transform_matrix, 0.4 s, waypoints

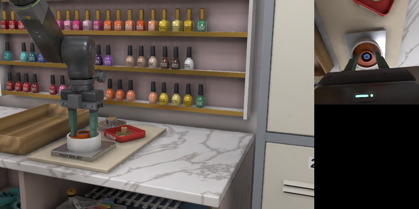R 517 134 67, 0 0 -100, 18 -98 0, 52. Base. Camera -202 -587 367, 81 54 -22, 55 -83 0
matrix: 0.983 0.183 -0.004 0.517 0.183 -0.983 -0.002 0.134 -0.005 0.001 -1.000 0.067; gripper: 0.052
base: 0.000 0.000 0.000

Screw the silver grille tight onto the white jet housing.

matrix: 0.984 0.180 -0.001 0.535 0.180 -0.984 0.004 0.141 0.000 -0.004 -1.000 0.090
